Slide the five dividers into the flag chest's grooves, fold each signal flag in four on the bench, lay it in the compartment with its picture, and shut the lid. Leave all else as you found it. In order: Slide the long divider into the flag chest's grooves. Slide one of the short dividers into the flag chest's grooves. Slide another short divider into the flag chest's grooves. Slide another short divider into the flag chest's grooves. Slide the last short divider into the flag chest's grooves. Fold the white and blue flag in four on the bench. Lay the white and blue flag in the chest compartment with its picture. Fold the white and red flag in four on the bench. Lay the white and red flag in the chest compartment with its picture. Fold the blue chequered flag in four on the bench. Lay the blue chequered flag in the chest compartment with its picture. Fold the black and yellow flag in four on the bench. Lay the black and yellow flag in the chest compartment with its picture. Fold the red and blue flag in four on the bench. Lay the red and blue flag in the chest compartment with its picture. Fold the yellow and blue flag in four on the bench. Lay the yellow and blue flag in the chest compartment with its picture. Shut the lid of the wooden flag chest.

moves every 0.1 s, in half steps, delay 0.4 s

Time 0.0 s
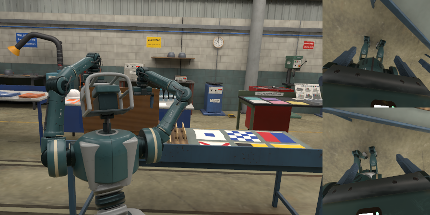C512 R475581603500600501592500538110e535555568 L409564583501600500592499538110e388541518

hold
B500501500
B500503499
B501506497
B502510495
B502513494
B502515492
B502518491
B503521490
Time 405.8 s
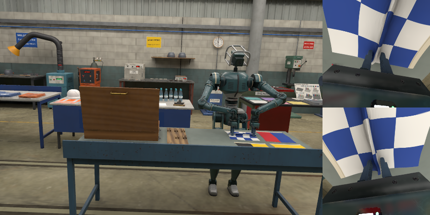C512 R666674776500600499499499400024e600609811 L715675776500600500501500600023e779589800

R500506500502500501490 L502506501500500500490
R500506500502500501490 L502506501500500500490
R500506500500500500490 L503506499500500500490
R499506502500500500493 L503506499500500500494
R499506502501500498494 L501506498500498500495
R498506499
R498506499502500501495 L501506498500500500500
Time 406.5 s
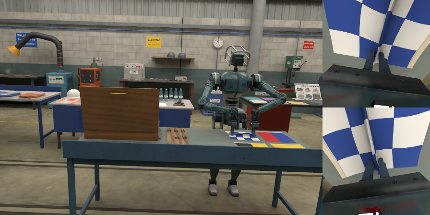C512 R666674776500600500499500400014e600609811 L715675776500600500502500600012e779589800

hold
hold
R498504499 L501504498
hold
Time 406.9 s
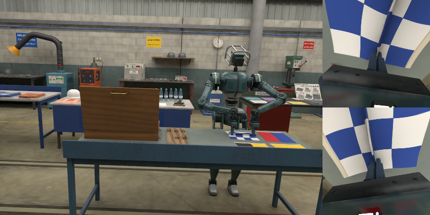C512 R666674777500600500499500400003e600610811 L715675776500600500501500600003e779589800

hold
R498506499 L503506499
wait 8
R498504499
hold
R498506499
L501504498
hold
L501506498
hold
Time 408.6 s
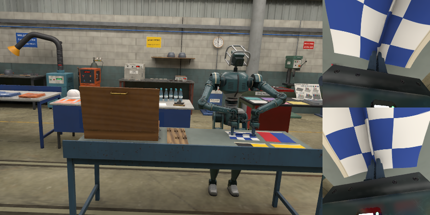C512 R666674777500600500499500400003e600610811 L715675776500600500501500600003e779589800

hold
hold
hold
hold
hold
R498504499 L503504499
hold
R498506499 L501506498
hold
hold
hold
hold
hold
hold
R498504499 L503504499
hold
R498506499 L501506498
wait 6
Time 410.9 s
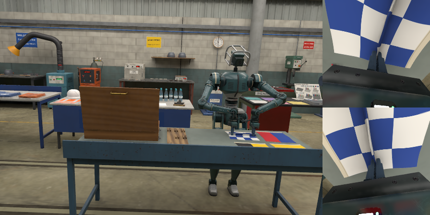C512 R666674777500600500499500400003e600610811 L715675776500600500501500600003e779589800

hold
R498496499 L501494498
R497484496 L501484498
R500468496 L501468498
R499458497498502499500 L501456498
R499446497 L501444498
R500436496 L500436496
R499434493 L499432493
R498434486 L499432488
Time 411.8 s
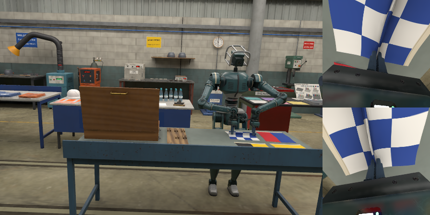C512 R666670776500600500499500400003e600608810 L715671776500600500501500600003e780588800

R498438477 L499436479e501460489
R498440468500498500500 L499440470501498498500e495466488
R498446459 L499444462e492472489
R497454452499498502500 L497454456498498499500e488474488
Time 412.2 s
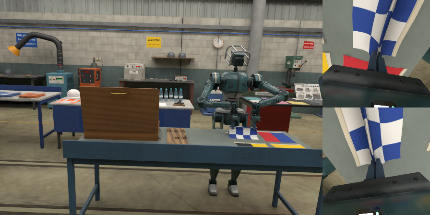C512 R666657775500600499498499400003e598604808 L715657775500600500501500600003e783581799

R497468443496498503500 L497468443496498500500
R498482437496500500500 L497482438496500500500
R499490439494500499500 L498490441496500500500
R498494450 L498494450496500500500
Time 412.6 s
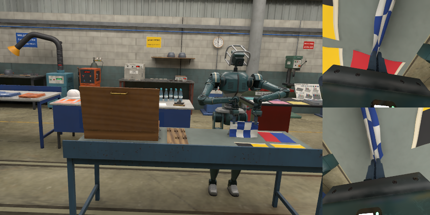C512 R666642767500600500499500400003e600597801 L714643767500600500500500600003e782573796

R498498463496500500500 L499496462496500500500
R498498472496500500500 L499498475
L500498487
R500500496 L500500496
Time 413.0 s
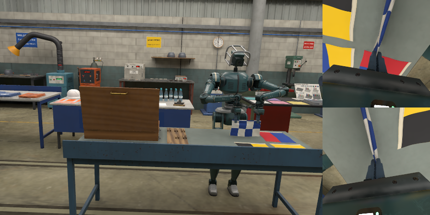C512 R666638756500600497500497400003e603594798 L714639756500600497499503600003e778571794

hold
hold
hold
hold
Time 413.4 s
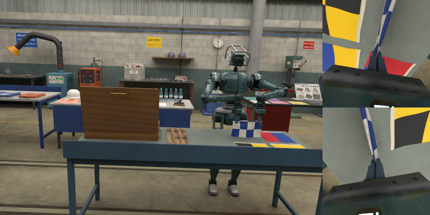C512 R665638750500600495500495400003e605593797 L714638750500600495499505600003e776571793

hold
hold
hold
hold
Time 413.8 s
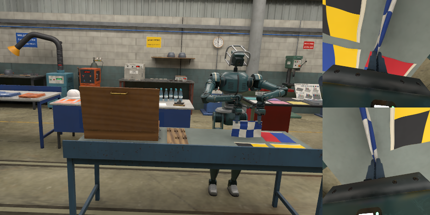C512 R665638750500600494500494400003e605593797 L714638750500600495499505600003e776571793

hold
R501504507497500501500 L500504504496500500500
R500508513494500499500 L501508512493500501500
R501514521491500500500 L501514521490500502500
R501518525488500501500 L498518526487500500500
R500526531484500501500 L502524532485500499500
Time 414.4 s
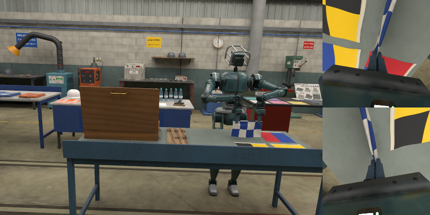C512 R665638750500600494500494400003e605593797 L714638750500600495499505600003e776571793

R499528538482500500500 L502530537482500500500
R500532540482500500500 L501532538482500500500
R501532538485500499500 L499532538484500501500
R501534538485500499500 L501534538484500501500e514514511
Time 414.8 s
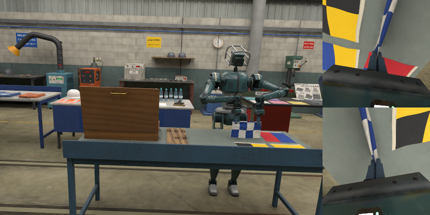C512 R666641754500599488500488401003e602595799 L714641754500599488499512599003e779573795

R499534538485500499500 L501536538484500501500
R501534538486500502500 L499534538487500500500
R500534540486500502500 L501536538487500500500
R501534538487500500500 L501534538487500500500
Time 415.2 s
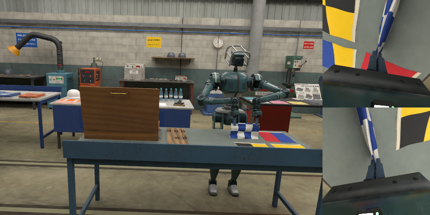C512 R666648762500597475500475403003e597600805 L714648762500597475499525597003e783576798

R501534538487500500500 L500534540487500500500
R500534540487500500500 L499536539488500501500
R499532539489500499500 L499536538489500499500
R500534540491500500500 L501534538491500500500
